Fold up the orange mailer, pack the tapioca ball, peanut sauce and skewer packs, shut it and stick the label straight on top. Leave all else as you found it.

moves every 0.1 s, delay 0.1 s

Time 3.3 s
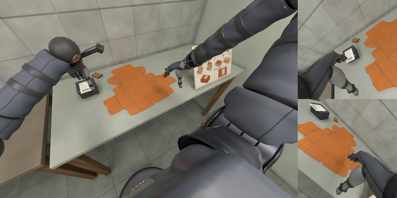C550 R532602366500600500438500579096t515488623i521606624m504606625r487607622l472604602e574493305 L424589348500600500562500421096t515512623i521394624m504394625r487393622l472396602e399568263 E462549

hold
R500499500 L500498500
R500495500e500495500 L500495500e500495500
R500489500e501489500 L500490500e500489500
R500484499e501484501 L500485500e500484500
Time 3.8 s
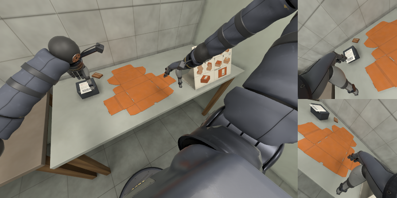C550 R532601366500600500438500579096t515488623i521606624m504606625r487607622l472604602e574492305 L424589348500600500562500421096t515512623i521394624m504394625r487393622l472396602e400567263 E462549

R500480499e500480500 L500480499e500481500
R500477500e497477498 L500476499e500478500
R500476500e495476497 L500475500e500478501
R500477500e495477498 L500477500e501478501
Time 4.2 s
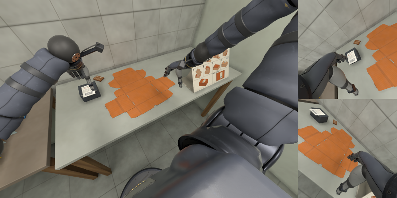C550 R532600366500600500438500579096t515488623i521606624m504606625r487607622l472604602e572491304 L424588348500600500562500421096t515512623i521394624m504394625r487393622l472396602e400567263 E462549

R500479500e498479499 L500479500e500479500
R500481500e501481500 L500481500e500481500
R500481500e501481500 L500481500e500481500
R500481500e501481501 L500481500e500481500
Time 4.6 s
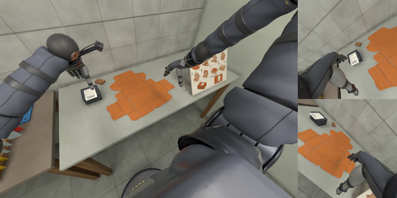C550 R532600366500600500438500579096t515488623i521606624m504606625r487607622l472604602e572491304 L424587348500600500562500421096t515512623i521394624m504394625r487393622l472396602e400566263 E462549

R500480500e500480500 L500480500e500480500
R500481500e501481500 L500481500e500481500
R500482500e501481501 L500482500e500481500
R500480500e500480500 L500481500e500480500
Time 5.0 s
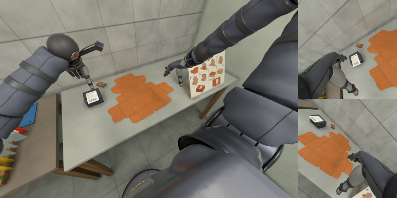C550 R532600367500600500438500579096t515488623i521606624m504606625r487607622l472604602e572491304 L424587349500600500562500421096t515512623i521394624m504394625r487393622l472396602e400567263 E462549

R500479500e499479499 L500479500e500480500
R500481500e501481500 L500480499e500481500
R500481499e501481501 L500481499e500481500
R500480500e500480500 L500480500e500480500
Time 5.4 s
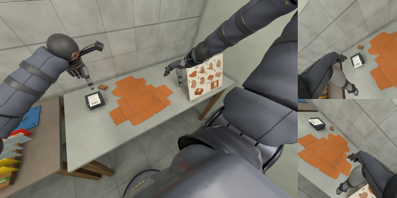C550 R532600366500600500438500579096t515488623i521606624m504606625r487607622l472604602e572491304 L424587348500600500562500421096t515512623i521394624m504394625r487393622l472396602e400567263 E462549

R500480500e501481500 L500480500e500480500
R500481500e501481501 L500481500e500481500
R500480500e500480501 L500480500e500480500
R500480500e500480500 L500480500e500479500
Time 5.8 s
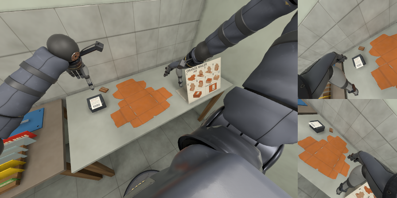C550 R532600366500600500438500579096t515488623i521606624m504606625r487607622l472604602e572491304 L424587348500600500562500421096t515512623i521394624m504394625r487393622l472396602e400567263 E462549

R500482500e502482501 L500482500e500481500
R500486500e506486504 L499486500e499484499
R500491500e506491503 L500491500e499489499
Re503496501
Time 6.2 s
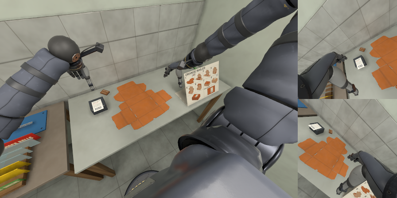C550 R532602367500600500438500579096t515488623i521606624m504606625r487607622l472604602e574493305 L424589349500600500562500421096t515512623i521394624m504394625r487393622l472396602e399568263 E462549

hold
hold
hold
hold
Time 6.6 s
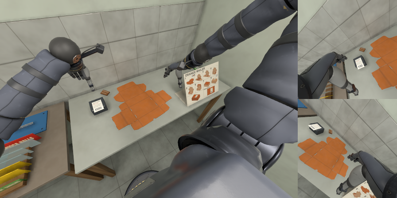C550 R532602367500600500438500579096t515488623i521606624m504606625r487607622l472604602e574493305 L424589348500600500562500421096t515512623i521394624m504394625r487393622l472396602e400568263 E462549

hold
hold
R501502500
R502505500501500499500
R504508500501501499500
